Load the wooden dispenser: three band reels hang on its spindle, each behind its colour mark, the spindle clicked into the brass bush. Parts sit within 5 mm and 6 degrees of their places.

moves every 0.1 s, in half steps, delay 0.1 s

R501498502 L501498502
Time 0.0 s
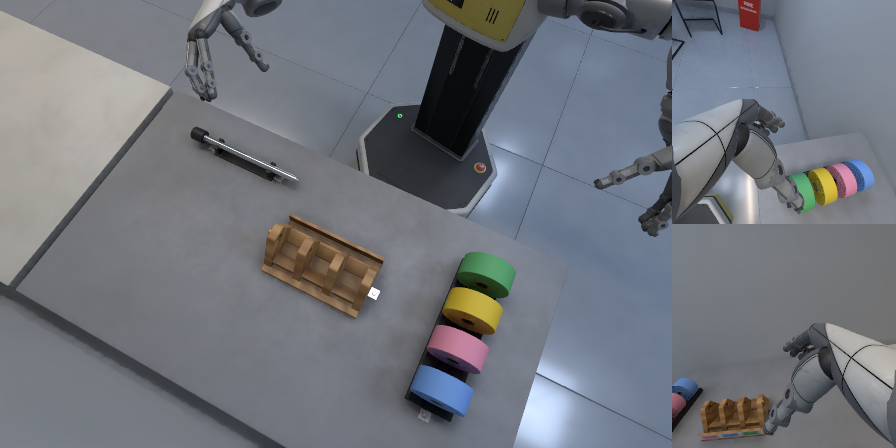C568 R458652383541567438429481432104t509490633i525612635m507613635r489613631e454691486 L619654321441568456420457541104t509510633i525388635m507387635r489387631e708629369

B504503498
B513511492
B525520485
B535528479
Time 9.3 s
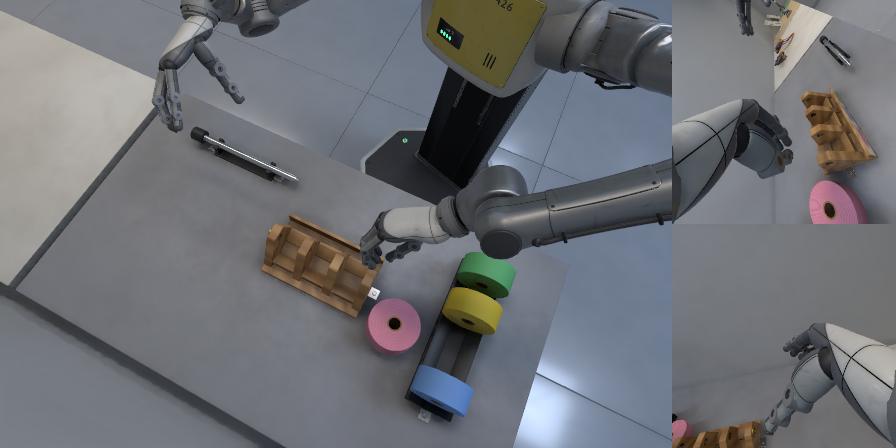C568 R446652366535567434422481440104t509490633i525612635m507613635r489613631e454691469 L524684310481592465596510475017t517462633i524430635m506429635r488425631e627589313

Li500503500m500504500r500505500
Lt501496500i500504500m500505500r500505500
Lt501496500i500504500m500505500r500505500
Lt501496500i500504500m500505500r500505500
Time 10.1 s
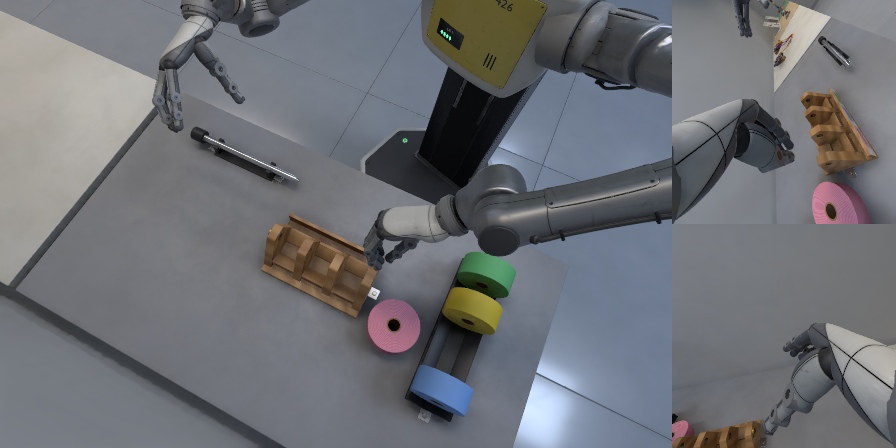C568 R447652366534567434422481440104t509490633i525612635m507613635r489613631e454691469 L525684310481592466596510475000t518455634i525439635m506441635r488437631e627589313

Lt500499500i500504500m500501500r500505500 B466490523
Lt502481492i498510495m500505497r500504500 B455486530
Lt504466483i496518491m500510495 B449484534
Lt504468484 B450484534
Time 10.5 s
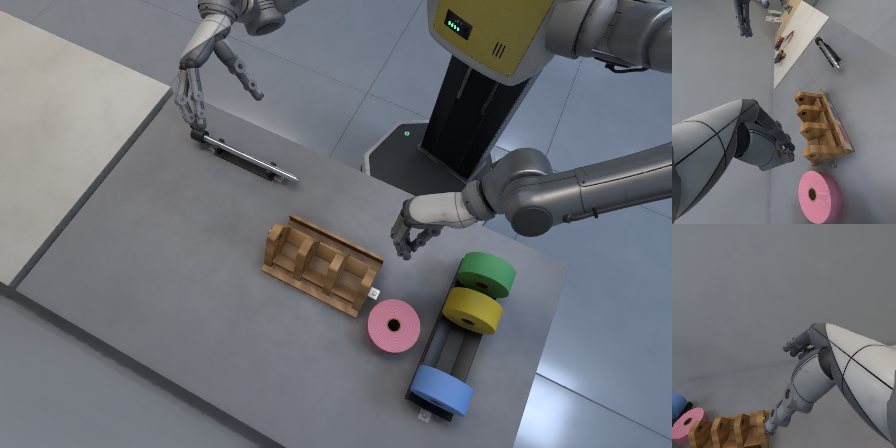C568 R458652369539567437426481435104t509490633i525612635m507613635r489613631e459691473 L539684318483592465598511481000t518453634i525443635m506445635r488444632e643589327

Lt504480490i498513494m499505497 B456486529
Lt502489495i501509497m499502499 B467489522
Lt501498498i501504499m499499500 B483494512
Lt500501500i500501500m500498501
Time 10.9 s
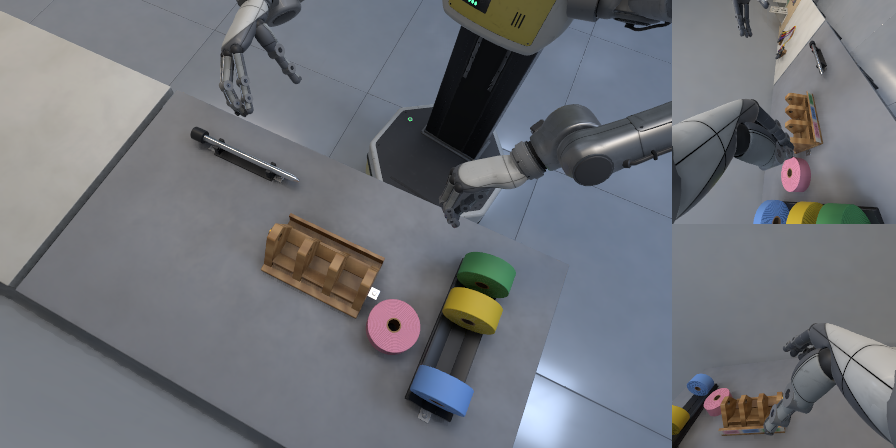C568 R475651376544567440432481429104t509490633i525612635m507613635r489613631e466691478 L560684332486592463599511490000t519450633i525441636m506447634r488445631e660589349

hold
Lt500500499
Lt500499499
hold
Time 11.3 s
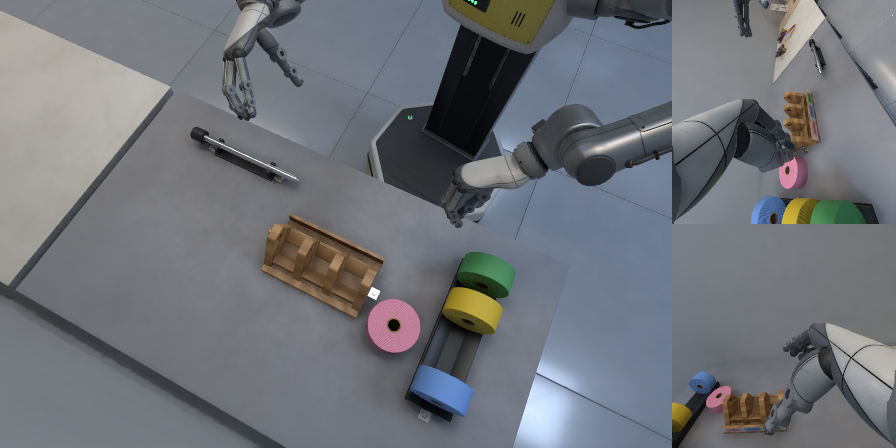C568 R475653374544567441432482429104t509490633i525612635m507613635r489613631e466691478 L560685332487592464599510491000t518453633i525441636m506445635r488445631e662589351

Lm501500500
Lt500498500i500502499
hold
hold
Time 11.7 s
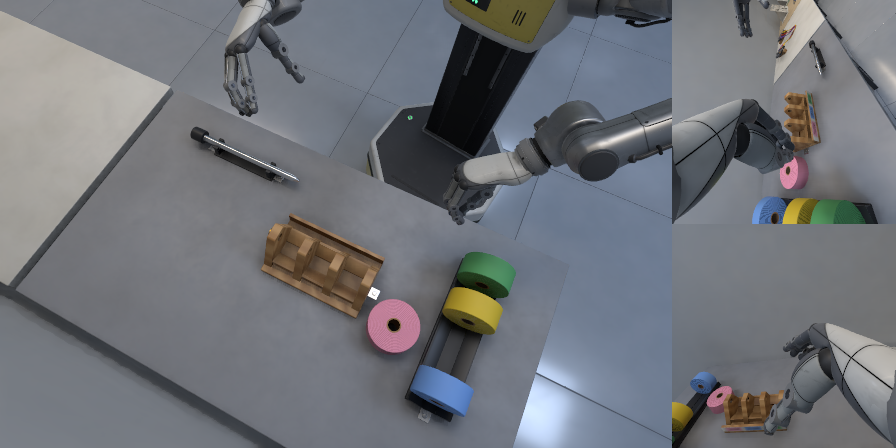C568 R475652375544567440432481429104t509490633i525612635m507613635r489613631e466691478 L561684333487592463599510491000t518453633i525441636m507445635r488445631e662589351

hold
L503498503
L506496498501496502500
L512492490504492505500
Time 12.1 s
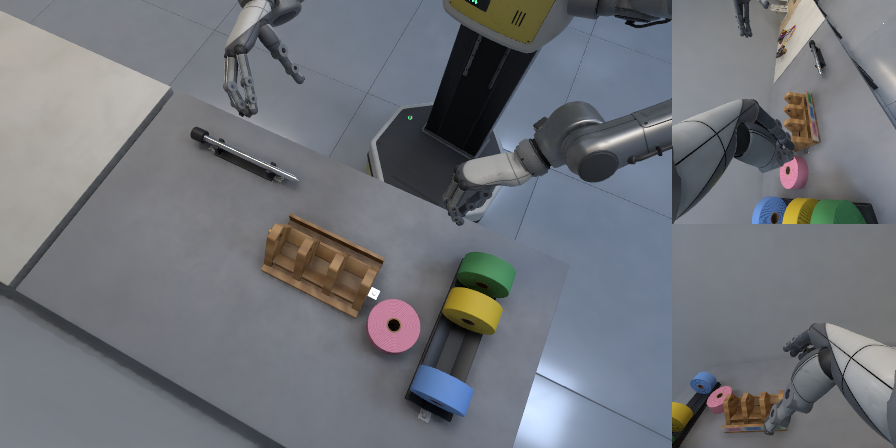C568 R475652375544567440432481429104t509490633i525612635m507613635r489613631e466691478 L561684332487592463599510491000t518453633i525441636m507445635r488445631e662589351

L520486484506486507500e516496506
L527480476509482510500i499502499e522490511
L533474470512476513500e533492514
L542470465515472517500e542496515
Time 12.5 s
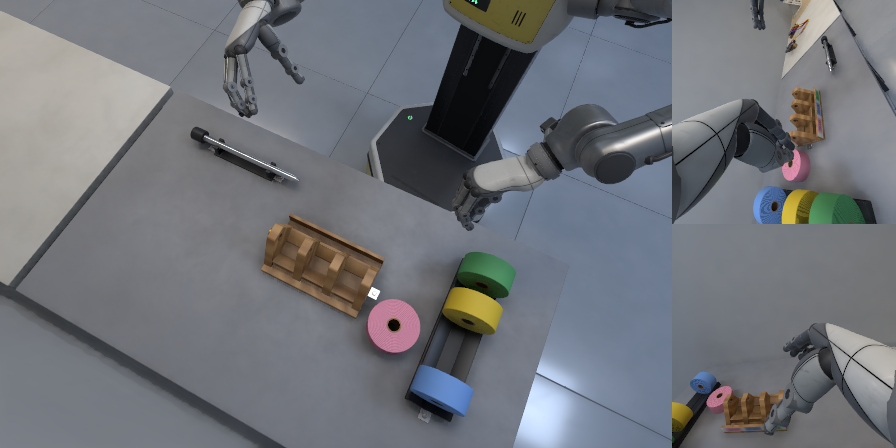C568 R475652375544567440432481429104t509490633i525612635m507613635r489613631e466691478 L565681328485593467598517503000t518453633i525441635m507445635r488445631e669588353

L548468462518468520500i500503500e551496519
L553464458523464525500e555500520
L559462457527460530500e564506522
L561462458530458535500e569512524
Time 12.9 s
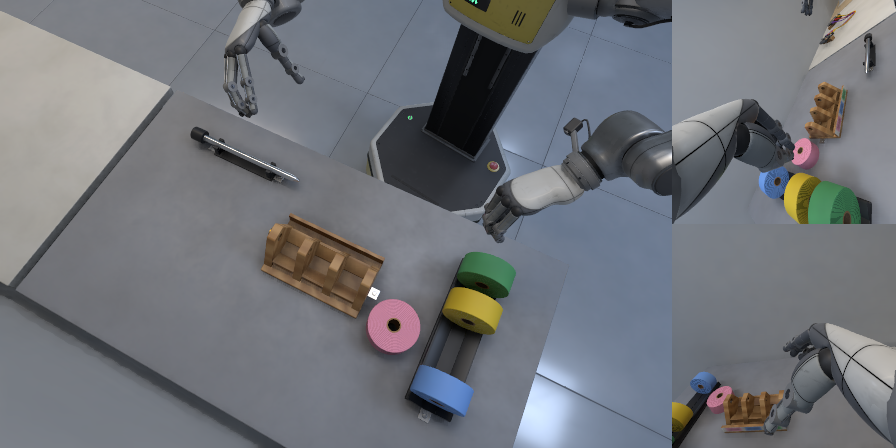C568 R475652375544567440432481429104t509490633i525612635m507613635r489613631e466691478 L574674320478594476592529527000t518453633i525442636m507445635r488445631e679588357

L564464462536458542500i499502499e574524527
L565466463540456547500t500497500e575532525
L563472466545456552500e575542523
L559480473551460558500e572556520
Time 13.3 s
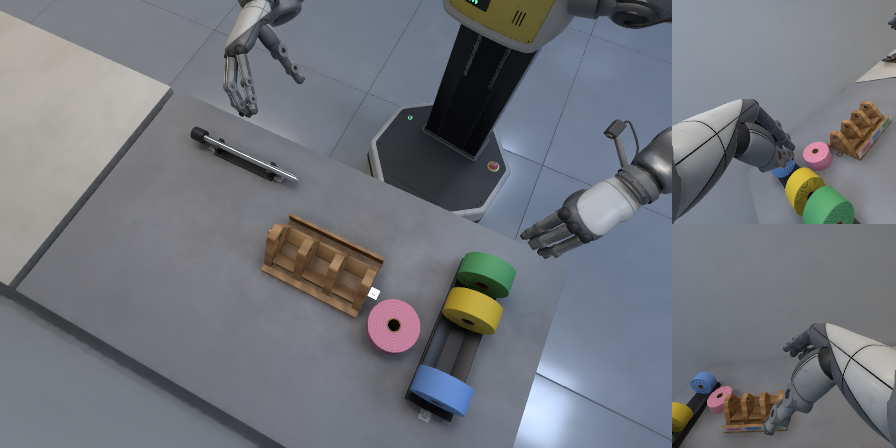C568 R475652375544567440432481429104t509490633i525612635m507613635r489613631e466691478 L588666311451587492561541568000t518453634i525442636m507445635r488445631e701596364

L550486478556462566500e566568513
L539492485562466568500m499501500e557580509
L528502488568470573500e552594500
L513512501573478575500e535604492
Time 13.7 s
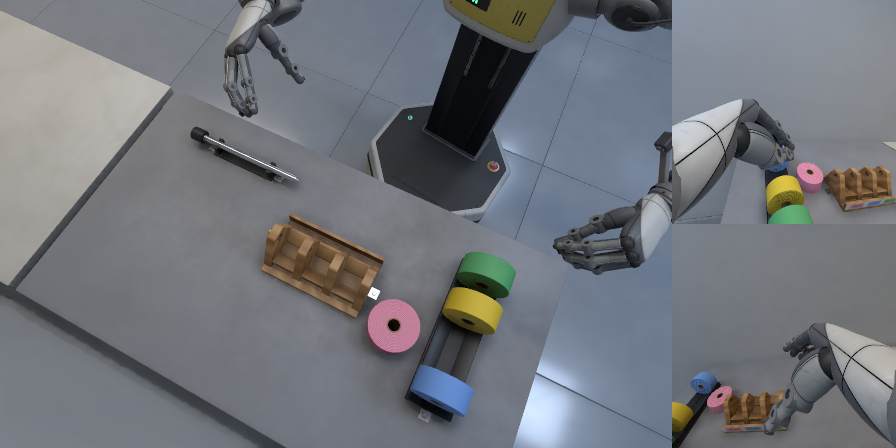C568 R475652375544567440432481429104t509490633i525612635m507613635r489613631e466691478 L596662307415553506521524595000t518452634i525441636m506445635r488445631e715613366

L491520511577486576500t500498499e526626482
L471526514582492577500e508636471
L454528498593492582500e480642458
L454538453611486586500e465644456
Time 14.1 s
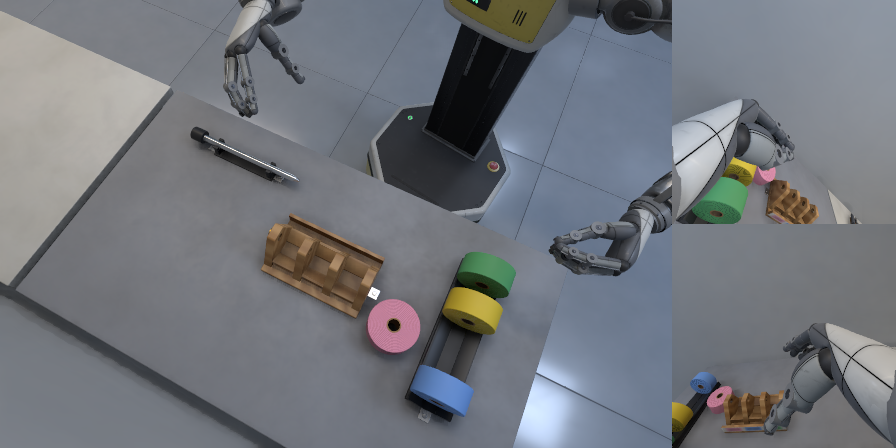C568 R475652375544567440432481429104t509490633i525612635m507613635r489613631e466691478 L593664309401499510510480597000t518453634i525441636m506445635r488445631e718633363

L456554417625482584500e444640455
L448572409629482583500i500503499e428628456
L427590423630484580500e409618455
L404592439630488578500i499503499e390604456
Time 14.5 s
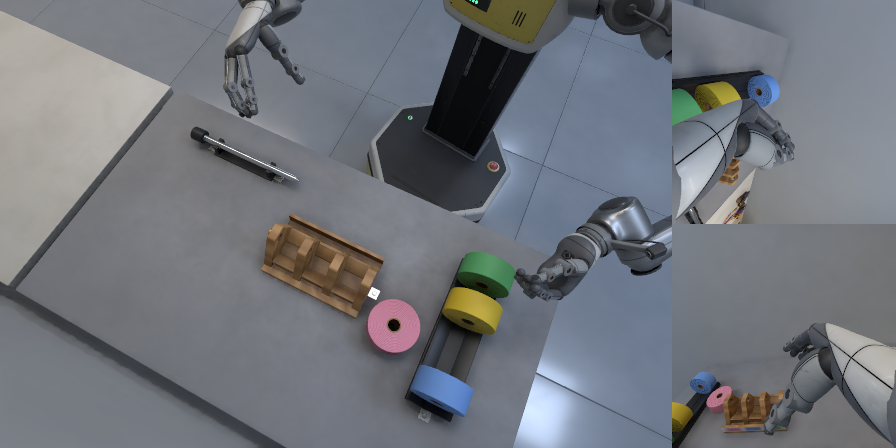C568 R475652375544567441432481429104t509490633i525612635m507613635r489613631e466691478 L583674292422445471536422552000t518453634i525441636m506445635r488445631e706663353

L405544433620482587500e381574454
L438468409599468595500e392532453
L476426397581456590500e407500455
L496428402575452583500e412488458
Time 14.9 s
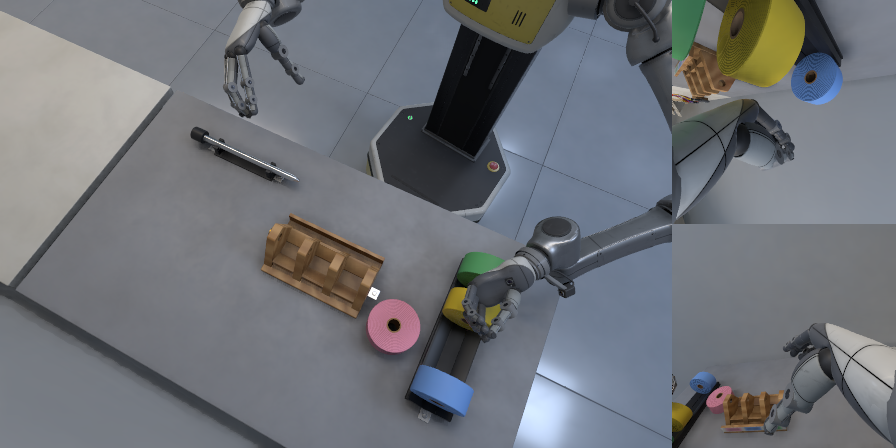C568 R475652375544567441432481429104t509490633i525612635m507613635r489613631e466691478 L565680270475460412588453496000t518453634i525441636m506445635r488445631e678680341

L498452419571452576500e413486464
L492474440571454570500e414482468
L485492461569456562500e415478472
L478506481569458556500e416474475
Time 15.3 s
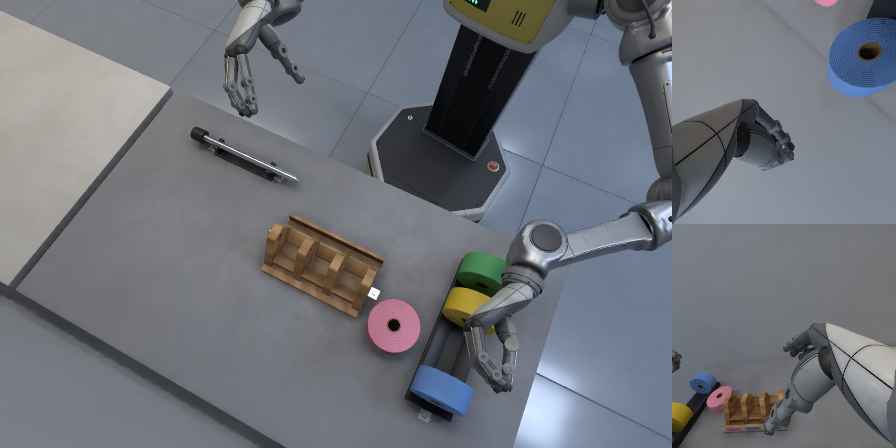C568 R475652375544567440432481429104t509490633i525612635m507613635r489613631e466691478 L565674254517511402598505517000t518453634i525441636m506445635r488445631e660676334

L476516496568460550500e422472480
L476522504565460546500e427470483
L470528512562460543500e430468486
L454526527558464538500e424464488
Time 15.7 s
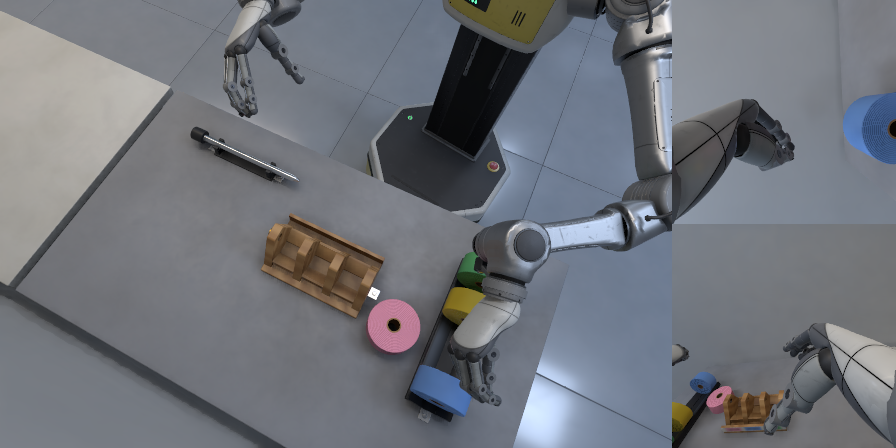C568 R475652375544567440432481429104t509490633i525612635m507613635r489613631e466691478 L559680254529558423585521548000t518453634i525441636m506445635r488445631e648672331

L433520543552468529500e415460492
L421512553544472523500e412456495
L424504556536476517500e417458500
L434498554528478513500e424462504
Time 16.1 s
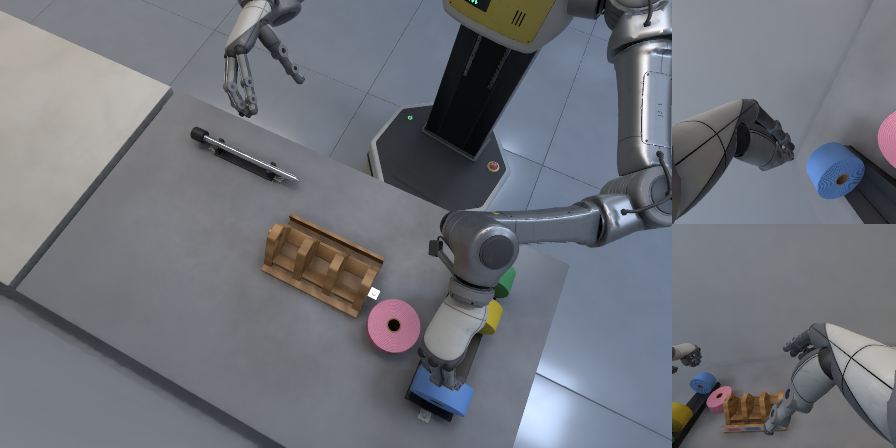C568 R475652375544567440432481429104t509490633i525612635m507613635r489613631e466691478 L545687263526587459565515574000t518453634i525442636m506445635r488445631e632663329

L445494548524480510500e433462506
L456492543519482507500e444466507
L466492536516486504500e455472508
L475492530511490503500e465480508
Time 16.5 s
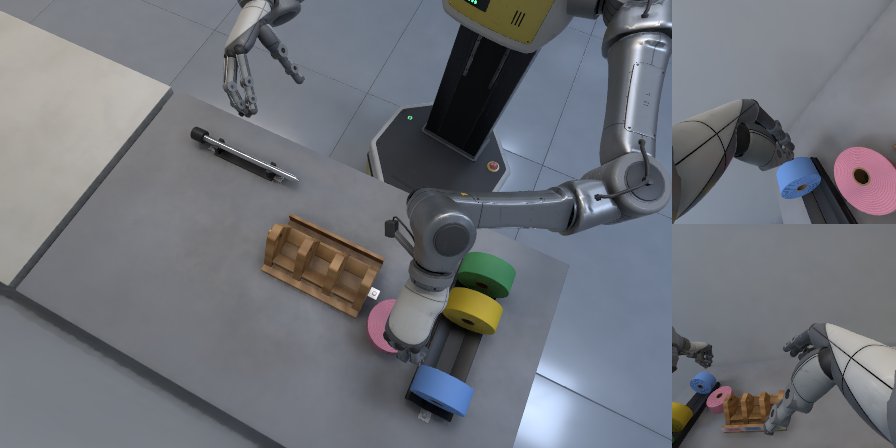C568 R475652375544567440432481429104t509490633i525612635m507613635r489613631e466691478 L532687274524595480551505586000t518453634i525442636m506445635r488445631e619655330

L485492521507492502500e472484506
L493496512504496501500
L499496504502498501500
hold
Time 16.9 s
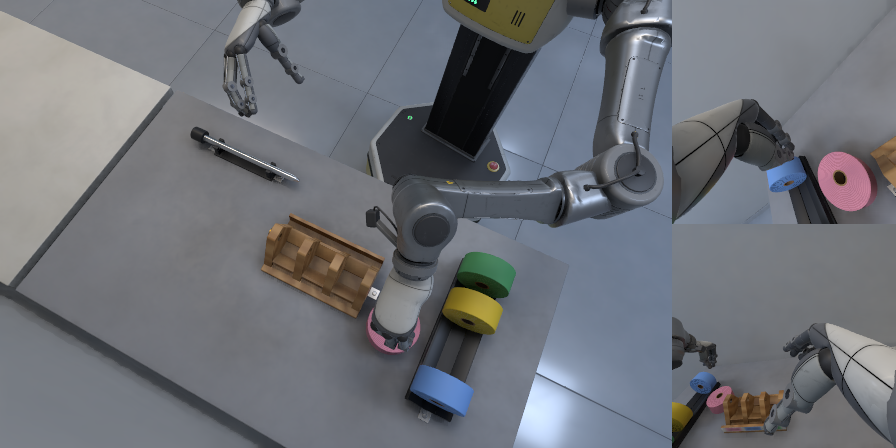C568 R475652375544567440432481429104t509490633i525612635m507613635r489613631e466691478 L528686279523596488546500589000t518453634i525442636m506445635r488445631e614651331

L502498501
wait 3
L504498501
L506498498
hold
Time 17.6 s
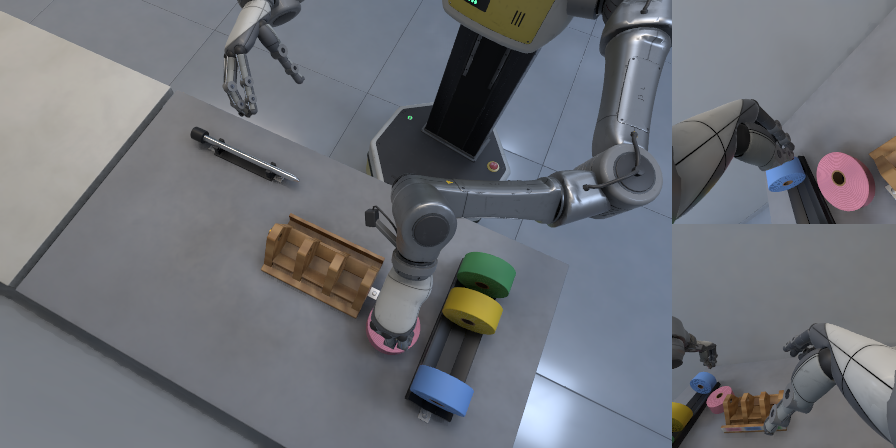C568 R475652375544567440432481429104t509490633i525612635m507613635r489613631e466691478 L528686280523597488546500589000t518453634i525442636m506445635r488445631e613651331

hold
hold
L503514503t500500499i500501499m500498500r500498500
L503530503t498511501i501491501m501489501r500489501
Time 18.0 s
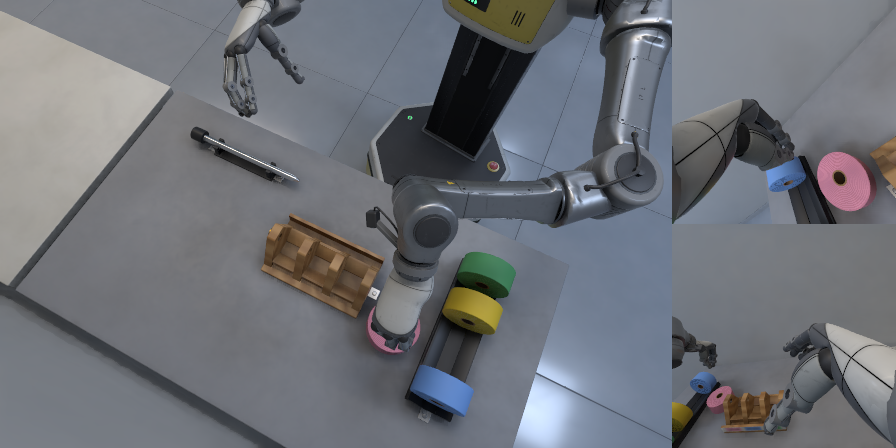C568 R475652375544567440432481429104t509490633i525612635m507613635r489613631e466691478 L528686279523597488546500589000t518453634i525442636m506445635r488444631e614651331

L502538501t496525501i501479500m501477501r500478501
L502538499t495528500i500476500m500476500r500476500
L502536501m500482499
L502536501r500491499
